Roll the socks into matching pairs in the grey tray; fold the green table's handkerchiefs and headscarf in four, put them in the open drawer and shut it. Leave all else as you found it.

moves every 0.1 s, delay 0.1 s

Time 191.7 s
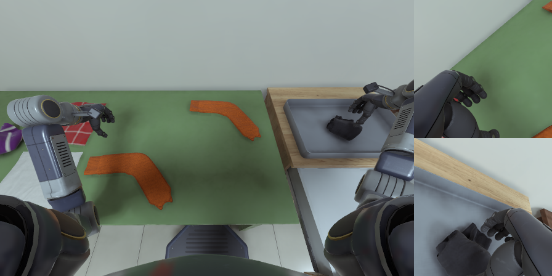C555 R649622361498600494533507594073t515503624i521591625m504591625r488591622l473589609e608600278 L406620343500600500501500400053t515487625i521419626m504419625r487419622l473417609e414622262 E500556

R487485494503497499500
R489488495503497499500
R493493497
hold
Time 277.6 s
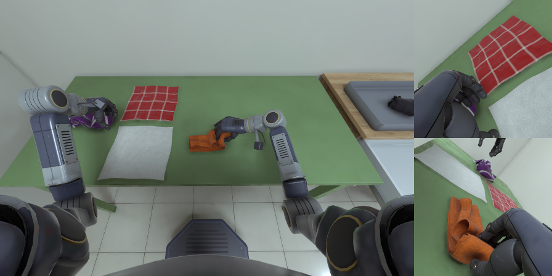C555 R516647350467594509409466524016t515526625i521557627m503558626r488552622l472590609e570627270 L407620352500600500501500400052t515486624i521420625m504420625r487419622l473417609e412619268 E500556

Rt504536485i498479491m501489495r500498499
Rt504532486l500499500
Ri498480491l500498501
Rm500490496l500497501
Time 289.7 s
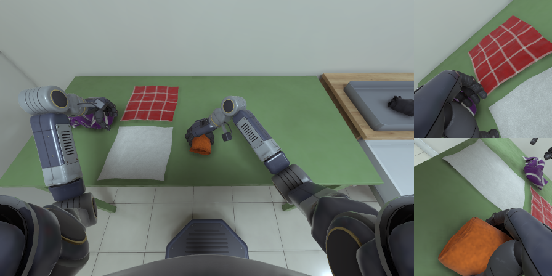C555 R494650345498600500400498497072t515503625i521590626m504589626r487590622l472593608e564618290 L407621351500600500501500400052t515486624i521420625m504420625r487419622l473417609e412619268 E500556

Rt500510500i500489500m500488500r500488500l500487500
Rt500510500i500489500m500487500r500488500l500488500
Rt500510500i500488500m500487500r500488500l500489500
Rt500510500i500487500m500487500r500487500l500488500
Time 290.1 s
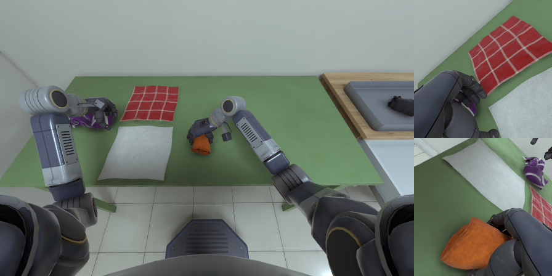C555 R494650345498600500400498497046t515514625i521577626m504574626r487575622l472577609e564618290 L407621351500600500501500400052t515486624i521420625m504420625r487419622l473417609e412619268 E500556

Rt500511500i500486500r500487500l500488500
Rt500512499i500493499m500493499r500494500l500492500
Rt500514499i500493499r500495499l501494500
Rt500512497i499493498m500495498r500493499l501492500
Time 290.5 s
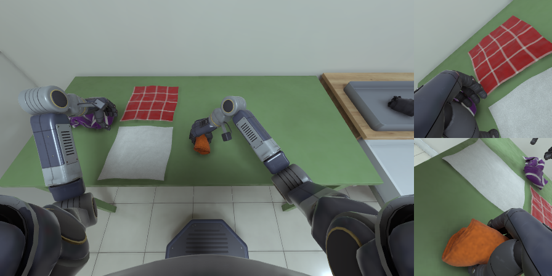C555 R494650345498600500400498497026t515522625i521563626m504562626r487562622l472564609e564618290 L407621351500600500501500400052t515486624i521420625m504420625r487419622l473417609e412619268 E500556

Rt501522493i499486496m501491497r500492500l501492500
Rt503533486i499480492m501488495r501493500l500494500
Rt503531487i499482493
Rm500491497l500498500
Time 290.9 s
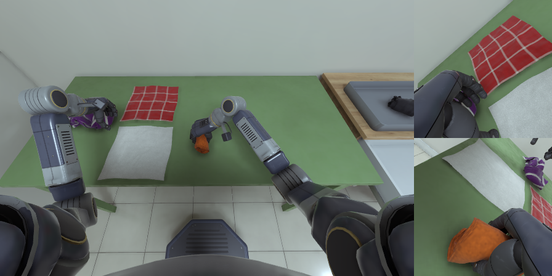C555 R494650345498600500400498497010t516531623i521556624m504557624r487555622l472556610e564618290 L407621351500600500501500400052t515486624i521420625m504420625r487419622l473417609e412619268 E500556

Ri499484494r500497499
Rt502526490r500496499l500498500
Rt502525490i500484494m501490496r500495499l500497500
Rt501522492i499486495m501491497r500495499
Rt501518495i498488497m500492498l501497499
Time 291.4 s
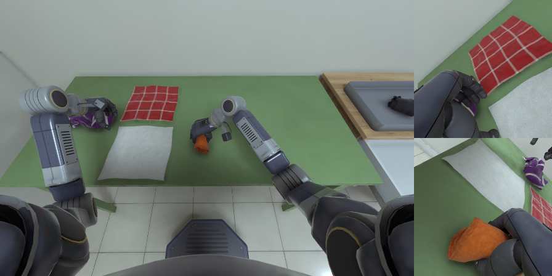C555 R494650345498600500400498497009t516532623i522556625m504556625r487554623l472553610e564618290 L407621351500600500501500400052t515486624i521420625m504420625r487419622l473417609e412619268 E500556

Rt500515496i498490497m500493498r501496499
Rt500512497i499491497m500494498r501496499
Rt500510498i500492498r501495499l500498500
Rt499508499i500494499m500496499
Rt499507499i500495499
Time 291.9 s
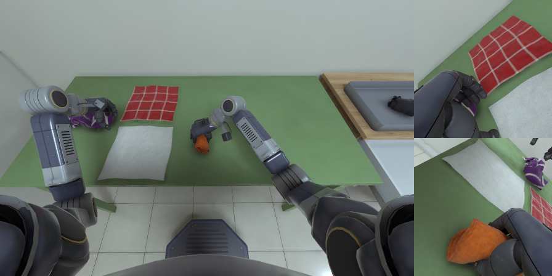C555 R494650345498600500400498497011t516529624i521556626m504554626r487550623l472550609e564618290 L407621351500600500501500400052t515486624i521420625m504420625r487419622l473417609e412619268 E500556

Rt499507499
Rt499507499
Rt499507499
Rt499507499
Rt499507499
Ri500496499
Rt499507499
hold
Ri499496499
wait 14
R502489500501501502500
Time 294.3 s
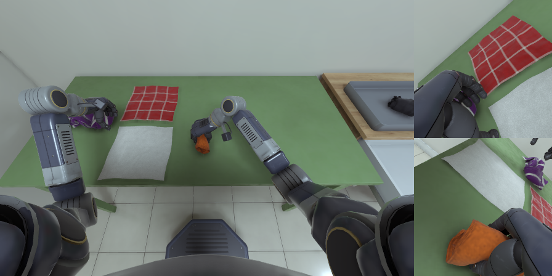C555 R494650345498600500400498497013t516526625i521555626m504553626r487549622l472549609e564618290 L407621351500600500501500400052t515486624i521420625m504420625r487419622l473417609e412619268 E500556

R503477500501502503500
R503472499500503504500
R503471499500504504500
R504473499500507503500
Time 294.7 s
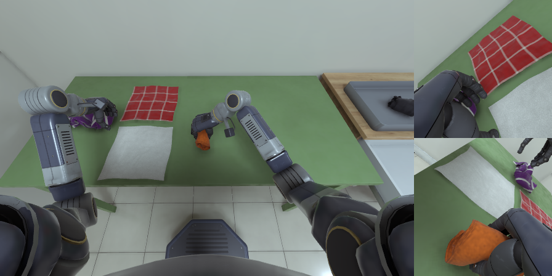C555 R494640345494600500400494501014t515526626i521556627m504553626r487549622l472549609e565618290 L407621351500600500501500400052t515486624i521420625m504420625r487419622l473417609e412619268 E500556

R505476499500510503500
R507479499500513502500
R511480500501516501500
R514480500501517501500
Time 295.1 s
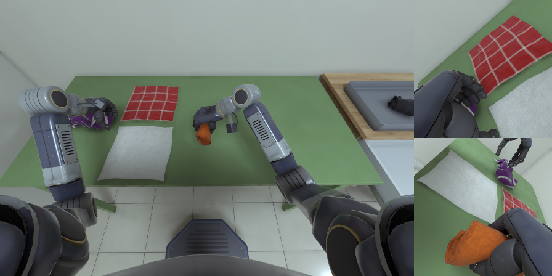C555 R497630345491600502402490518014t515526625i521556627m504553626r487549622l472549609e566618289 L407621351500600500501500400052t515486624i521420625m504420625r487419622l473417609e412619268 E500556

R517480501501517501500
R521481502501518501500
R524481502501518501500
R528482503501518501500
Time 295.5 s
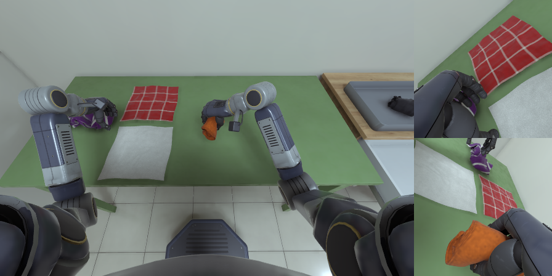C555 R505621347490599506411488543014t514526625i521555626m504553626r487549622l472549609e568621285 L407621351500600500501500400052t515486624i521420625m504420625r487419622l473417609e412619268 E500556

R531484504501518501500
R533486504501518501500e509501494
R535487504500518501500
R538489505500517501500
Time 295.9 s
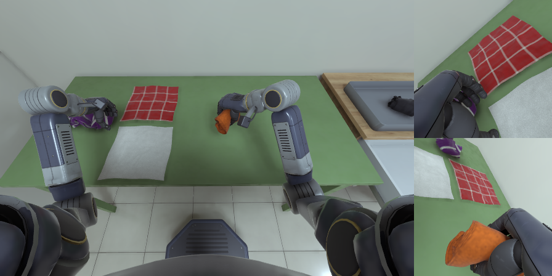C555 R519614349491599510427486566014t514526625i521555626m504553626r487549622l472549609e571622282 L407621351500600500501500400052t515486624i521420625m504420625r487419622l473417609e412619268 E500556

R539490505501516501500
R539492505501516501500
R539494505501515501500
R538496505501514500500
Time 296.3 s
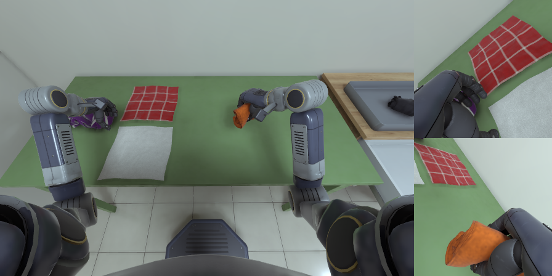C555 R536610352491599514446484582014t514526625i521555626m504553626r487549622l472549609e574622279 L406621351500600500501500400052t515486624i521420625m504420625r487419622l473417609e412619268 E500556

R536497505500513500500
R533498504500511501500
R529499504501509501500
R517499502501506500500
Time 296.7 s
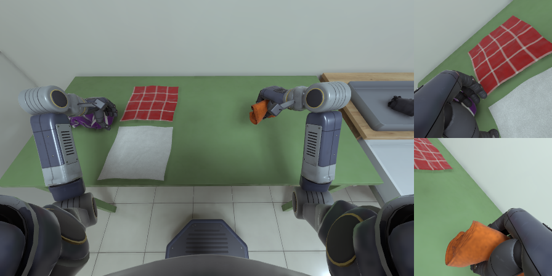C555 R551610355493598516462483591013t514526625i521555626m504553626r487549622l472549609e576623277 L406621351500600500501500400052t515486624i521420625m504420625r487419622l473417609e412619268 E500556

hold
hold
hold
hold
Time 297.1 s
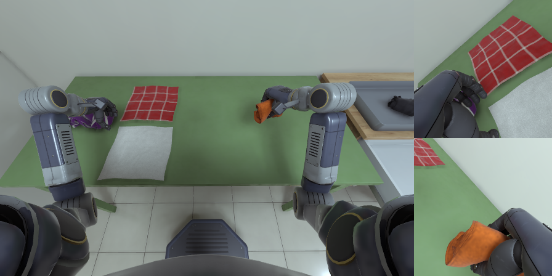C555 R554609355494598517466482592013t513526625i521555626m504553626r487549622l472549609e577623276 L406621351500600500501500400052t515486624i521420625m504420625r487419622l473417609e412619268 E500556

hold
R499500499
hold
hold
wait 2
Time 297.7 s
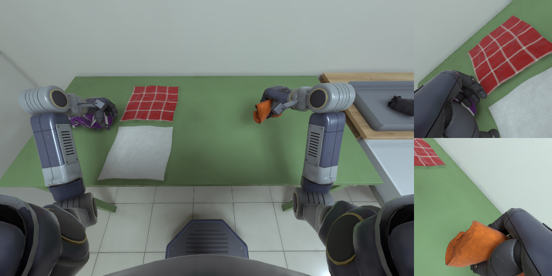C555 R554610355494598517465482592013t513526625i521555626m504553626r487549622l472549609e576623276 L406621351500600500501500400052t515486624i521420625m504420625r487419622l473417609e412619268 E500556

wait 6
B500499500
B502495500
R501499499 B504487500
B507478500
B510469500
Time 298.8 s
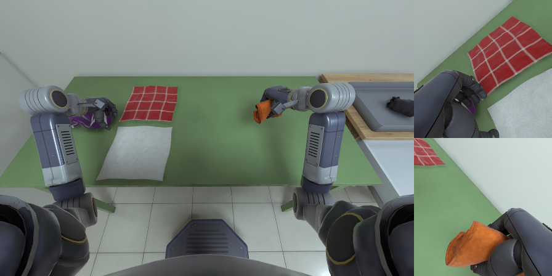C555 R554609356494598517465482592013t513526625i521555626m504553626r487549622l472549609e578623277 L407621352501600500501500400052t515486624i521420625m504420625r487419622l473417609e413619268 E500556

B512461500
B514454501
B516449501
B517445500
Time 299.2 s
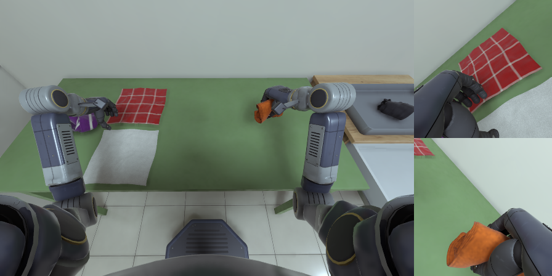C555 R554609356494598516465482592013t513526625i521555626m504553626r487549622l472549609e577623276 L407621352500600500501500400052t515486624i521420625m504420625r487419622l473417609e413619268 E500556

B518441500
B520438501
B520436501
B520436500
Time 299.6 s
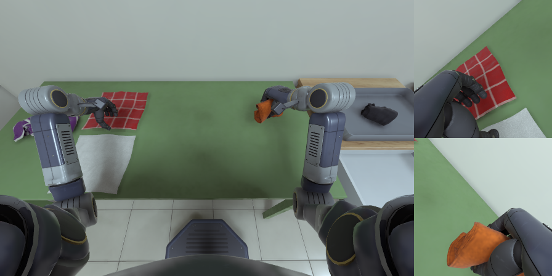C555 R554609356494598517465482592013t513526625i521555626m504553626r487549622l472549609e577623276 L407621352500600500501500400052t515486624i521420625m504420625r487419622l473417609e412619268 E500556

B519437500
B519440500
B518443501
B516448501
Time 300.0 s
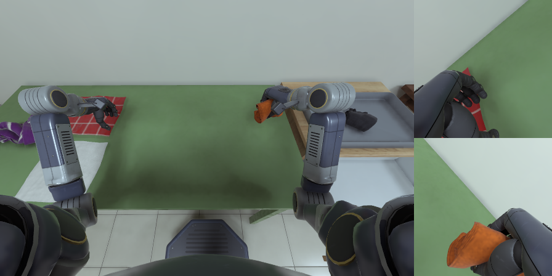C555 R553610355494598517465482592013t513526625i521555626m504553626r487549622l472549609e576623276 L406620351500600500501500400052t515486624i521420625m504420625r487419622l473417609e411619268 E500556

B514454500
B513460500
B511467500
B508475500
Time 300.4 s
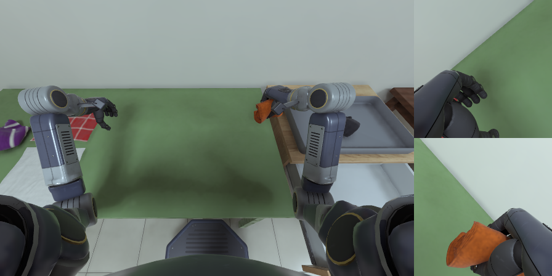C555 R553610355493598517465482592013t513526625i521555626m504553626r487549622l472549609e576623276 L406620351500600500501500400052t515486624i521420625m504420625r487419622l473417609e411619268 E500556

B505484500
B502492500
hold
hold
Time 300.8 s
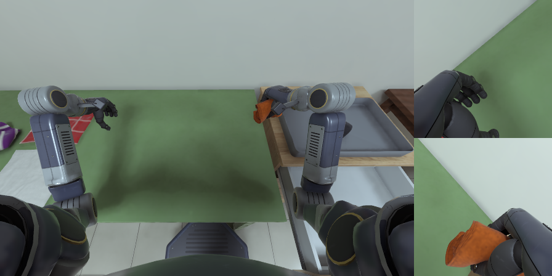C555 R553610355493598516465482592013t513526625i521555626m504553626r487549622l472549609e575623276 L406620351500600500501500400052t515486624i521420625m504420625r487419622l473417609e411619267 E500556

hold
hold
hold
hold
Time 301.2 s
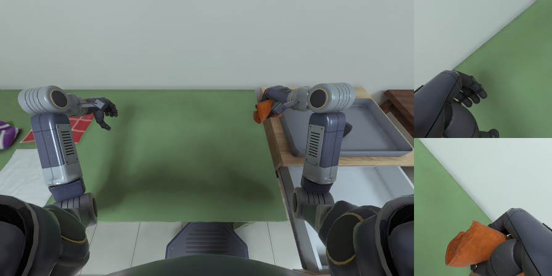C555 R554609356494598516465482592013t513526625i521555626m504553626r487549622l472549609e577623276 L407621351500600500501500400052t515486624i521420625m504420625r487419622l473417609e412619268 E500556

hold
hold
hold
hold
R511500501499502500500
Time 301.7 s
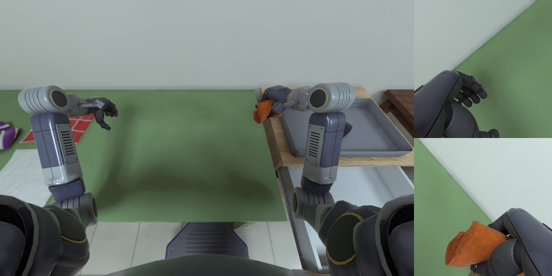C555 R554609356494598517465482592013t513526625i521555626m504553626r487549622l472549609e577623276 L406621351500600500501500400052t515486624i521420625m504420625r487419622l473417609e412619268 E500556

R522500504499504500500
R528499505499505500500
R531500505498506499500
R534500506498506499500
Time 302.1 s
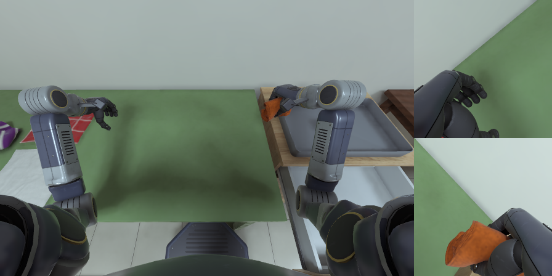C555 R563610358495599515471484594013t513526625i521555626m504553626r487549622l472549609e578622277 L406621351500600500501500400052t515486624i521420625m504420625r487419622l473417609e412619268 E500556

R536500507498507499500
R536500508498507499500
R537501508498507499500
R537502509498507499500
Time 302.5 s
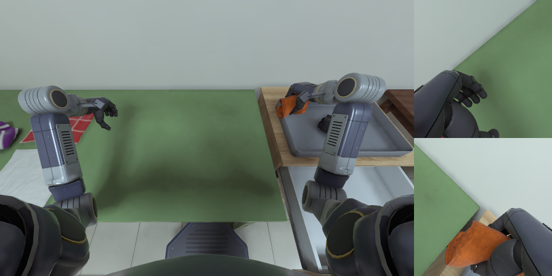C555 R579610361497599512480488597013t513526625i521555626m504553626r487549622l472549609e583619279 L406620351500600500501500400052t515486624i521420625m504420625r487419622l473417609e412619268 E500556

R536504509498507500500
R534508508497507500500
R532512508497507499500
R530515507498506499500
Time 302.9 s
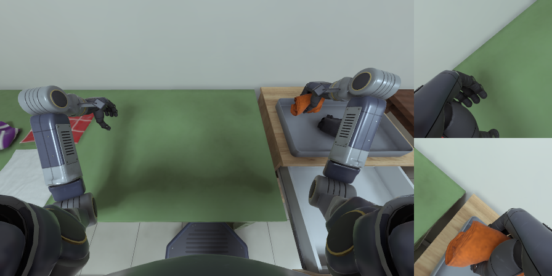C555 R595613366499600507491493599013t513526625i521555626m504553626r487549622l472549609e587616281 L406620351500600500501500400052t515486624i521420625m504420625r487419622l473417609e412619268 E500556

R527516507498505499500
R523515506498504500500
R518513505499504500500
R511507502
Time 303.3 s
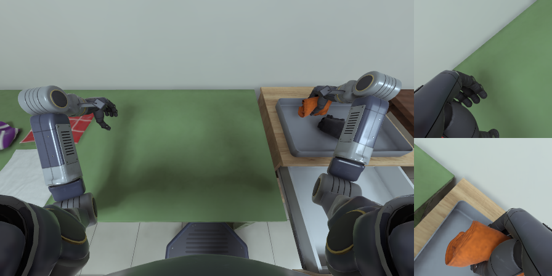C555 R606620369499600504498496600013t513526625i521555626m504553626r487549622l472549609e589614282 L406620351500600500501500400052t515486624i521420625m504420625r487419622l473417609e412619268 E500556

R503501500500501499500
R500499499
hold
hold
